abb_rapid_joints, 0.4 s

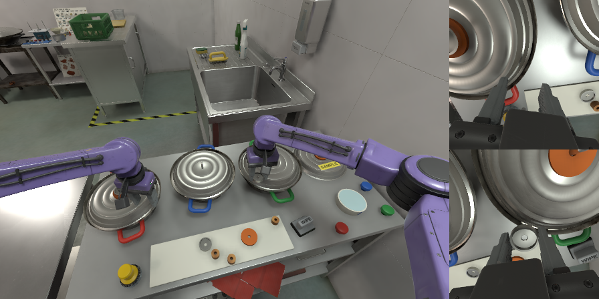R joints 93 33 81 85 -56 -99 78, 557 -140 134, 0 0 -100, 6 -100 0, 41. L joints 117 54 53 112 -56 -85 68, 467 234 139, 0 0 -100, -15 -99 0, 48. Torso joints 762. Base. Camera 132 -3 682, 72 -3 -70, -4 -100 0
T_ROB_R: MoveAbsJ [92.8,33.5,80.7,85.2,-56.3,-99.1,78.3], vmax, fine, tool0;
T_ROB_R: g_MoveTo 40.9;
T_ROB_L: MoveAbsJ [117.4,53.8,53.3,112.3,-55.6,-84.9,67.5], vmax, fine, tool0;
T_ROB_L: g_MoveTo 47.7;
Set_torso [762.0];
Set_base [0.0,0.0,0.0];

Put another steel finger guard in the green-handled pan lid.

T_ROB_R: MoveAbsJ [92.4,26.2,84.3,57.4,-52.4,-105.5,61.0], vmax, fine, tool0;
T_ROB_R: g_MoveTo 30.7;
T_ROB_L: MoveAbsJ [114.1,40.7,53.5,120.5,-62.5,-75.0,90.0], vmax, fine, tool0;
T_ROB_L: g_MoveTo 42.8;
